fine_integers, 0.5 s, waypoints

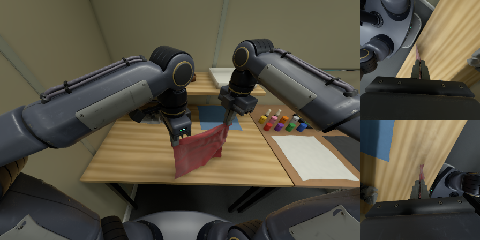R 385 -180 244, 0 0 -100, -91 -42 0, 2. L 292 16 244, 0 0 -100, 90 43 0, 2. Base. Head 0 42. Camera 55 -1 549, 74 0 -67, 0 -100 0
38499,-18026,24400,-26493,16842,46,227,29187,1649,24447,-16734,-26520,-35,223,0,0,0,-12,7347

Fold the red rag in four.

43631,-15600,19999,-25976,16518,-557,456,34340,4074,20084,-16982,-26947,-959,449,1,-4,-2,-12,7361
